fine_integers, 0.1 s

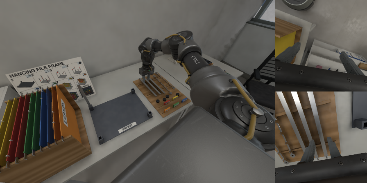R 591 -512 74, 0 0 -100, 13 99 0, 34. L 408 442 302, 0 0 -100, 0 100 0, 110. Base. Head -38 47. Camera 112 -49 643, 54 -42 -73, -62 -79 0
59147,-51165,7444,-2026,-31330,58,3415,40785,44208,30239,-12,31411,-7,11000,0,0,0,-6640,8198

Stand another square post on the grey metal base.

59299,-51148,3826,-2010,-31349,60,3415,40840,44201,30235,-12,31415,-2,11000,1,0,0,-6635,8198
